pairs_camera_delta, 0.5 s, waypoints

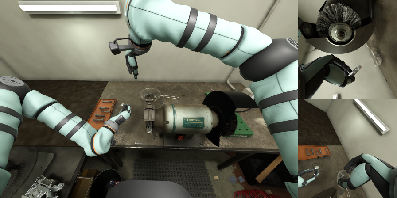R -59 -99 386, 1 73 68, -44 -61 66, 28, tips 12 19 104, 18 59 105, 4 59 106. L -126 48 518, -19 -45 87, -88 47 5, 6, tips 15 -30 104, 18 -49 106, 4 -48 106. Base. Head 2 40. Camera 550, 0 -73 -68

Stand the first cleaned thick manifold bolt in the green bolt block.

R: position x=-70 y=+18 z=+36 rotation rx=+0.1 ry=+2.0 rz=+3.0 grip=+1 thumb thumb_x=+0 thumb_y=+0 thumb_z=+0 index index_x=+0 index_y=+1 index_z=-1 middle middle_x=+0 middle_y=-1 middle_z=-1 | L: position x=-21 y=-57 z=-23 rotation rx=+4.3 ry=-12.1 rz=+21.2 grip=-6 thumb thumb_x=+0 thumb_y=-16 thumb_z=-6 index index_x=+0 index_y=+9 index_z=-3 middle middle_x=+0 middle_y=+5 middle_z=-3 | base forward=+0 left=+0 turn_left=+0.0
